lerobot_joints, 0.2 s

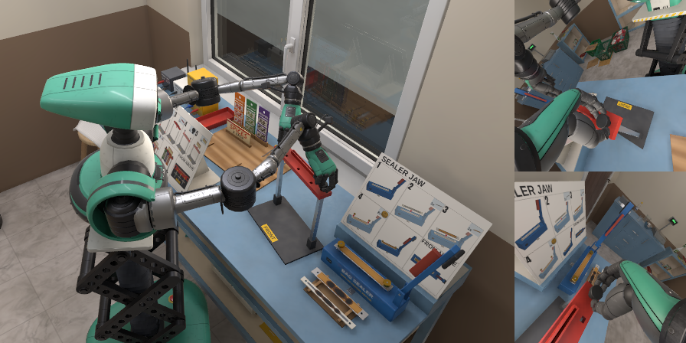R joints 97 -2 -84 49 52 -107 102, 619 -30 323, 0 0 -100, 52 -86 0, 22, tips 14 27 124, 23 66 125, 6 61 125, -10 42 57, -22 42 52. L joints 84 39 -61 64 111 -101 -78, 536 205 323, 0 -1 -100, 30 95 -1, 23, tips 15 -27 124, 24 -66 126, 6 -65 125, -10 -42 56, -22 -42 51. Torso joints 297. Base. Camera 202 -1042 1317, 14 73 -66, 99 -15 4
{"right_j1.pos": 97.3, "right_j2.pos": -1.6, "right_j3.pos": -84.0, "right_j4.pos": 49.1, "right_j5.pos": 52.1, "right_j6.pos": -106.7, "right_j7.pos": 102.1, "right_grip.pos": 23, "right_thumb_x.pos": 14.0, "right_thumb_y.pos": 26.6, "right_thumb_z.pos": 124.1, "right_index_x.pos": 23.5, "right_index_y.pos": 65.6, "right_index_z.pos": 125.0, "right_middle_x.pos": 5.6, "right_middle_y.pos": 61.2, "right_middle_z.pos": 124.9, "right_ring_x.pos": -9.6, "right_ring_y.pos": 41.8, "right_ring_z.pos": 56.8, "right_little_x.pos": -21.9, "right_little_y.pos": 41.6, "right_little_z.pos": 51.5, "left_j1.pos": 84.1, "left_j2.pos": 38.9, "left_j3.pos": -60.9, "left_j4.pos": 63.6, "left_j5.pos": 110.5, "left_j6.pos": -101.2, "left_j7.pos": -78.3, "left_grip.pos": 24, "left_thumb_x.pos": 14.9, "left_thumb_y.pos": -27.1, "left_thumb_z.pos": 124.2, "left_index_x.pos": 24.0, "left_index_y.pos": -65.5, "left_index_z.pos": 125.9, "left_middle_x.pos": 6.1, "left_middle_y.pos": -64.8, "left_middle_z.pos": 125.3, "left_ring_x.pos": -9.9, "left_ring_y.pos": -42.3, "left_ring_z.pos": 55.8, "left_little_x.pos": -21.7, "left_little_y.pos": -41.7, "left_little_z.pos": 50.7, "t1.pos": 296.6, "forward.pos": 0.0, "left.pos": 0.0, "turn_left.pos": 0.0}

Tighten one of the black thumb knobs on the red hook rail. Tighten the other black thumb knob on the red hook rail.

{"right_j1.pos": 97.0, "right_j2.pos": 6.2, "right_j3.pos": -83.9, "right_j4.pos": 61.8, "right_j5.pos": 52.1, "right_j6.pos": -100.7, "right_j7.pos": 93.1, "right_grip.pos": 24, "right_thumb_x.pos": 14.0, "right_thumb_y.pos": 25.1, "right_thumb_z.pos": 124.0, "right_index_x.pos": 23.5, "right_index_y.pos": 67.2, "right_index_z.pos": 124.9, "right_middle_x.pos": 5.6, "right_middle_y.pos": 61.9, "right_middle_z.pos": 124.6, "right_ring_x.pos": -9.7, "right_ring_y.pos": 41.2, "right_ring_z.pos": 57.3, "right_little_x.pos": -21.8, "right_little_y.pos": 40.7, "right_little_z.pos": 52.8, "left_j1.pos": 81.4, "left_j2.pos": 45.1, "left_j3.pos": -59.3, "left_j4.pos": 73.4, "left_j5.pos": 109.0, "left_j6.pos": -91.3, "left_j7.pos": -62.5, "left_grip.pos": 26, "left_thumb_x.pos": 14.9, "left_thumb_y.pos": -26.6, "left_thumb_z.pos": 124.2, "left_index_x.pos": 24.1, "left_index_y.pos": -66.3, "left_index_z.pos": 125.8, "left_middle_x.pos": 6.1, "left_middle_y.pos": -65.4, "left_middle_z.pos": 125.1, "left_ring_x.pos": -9.9, "left_ring_y.pos": -41.4, "left_ring_z.pos": 56.9, "left_little_x.pos": -21.7, "left_little_y.pos": -40.6, "left_little_z.pos": 51.9, "t1.pos": 296.1, "forward.pos": 0.0, "left.pos": -0.1, "turn_left.pos": 0.0}
